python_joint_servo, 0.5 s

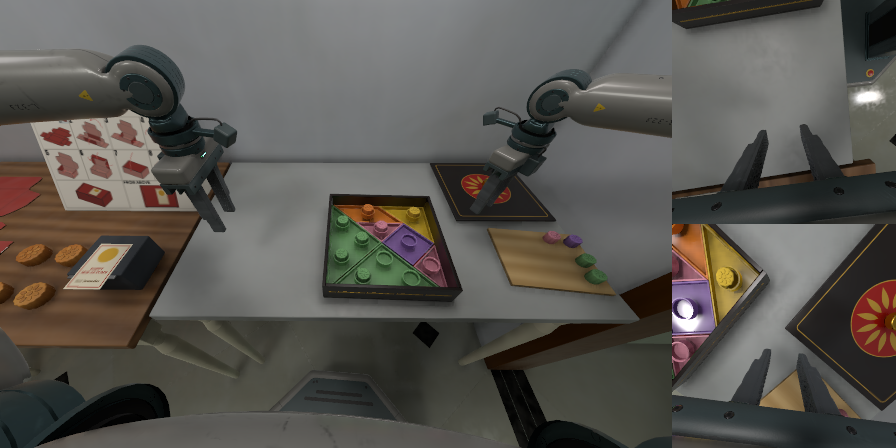R joints 115 54 -116 106 -77 81 11, 580 -346 885, 1 1 -100, 59 -81 0, 40. L joints 117 57 -104 130 -73 88 -18, 450 275 931, 0 0 -100, -100 -3 0, 49. Torso joints 567. Base. Camera 133 5 1289, 66 5 -75, 7 -100 0
right.servo_j([2.013, 0.950, -2.019, 1.846, -1.352, 1.415, 0.197])
right.gripper.move(0.040)
left.servo_j([2.046, 0.996, -1.814, 2.261, -1.275, 1.534, -0.309])
left.gripper.move(0.049)
torso.move(0.567)
base.move(0.000, 0.000, 0.000)

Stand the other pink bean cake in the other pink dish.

right.servo_j([2.043, 1.187, -2.037, 1.736, -1.411, 1.515, -0.250])
left.servo_j([2.046, 0.996, -1.814, 2.261, -1.275, 1.534, -0.310])
